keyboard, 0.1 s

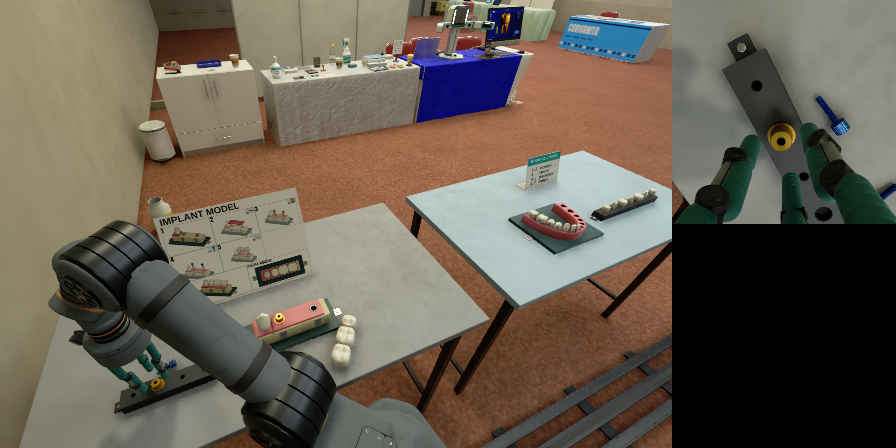R -431 735 327, 1 100 -1, -64 1 77, 40. Base. Camera 814, 0 64 77, 100 0 0

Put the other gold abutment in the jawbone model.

-
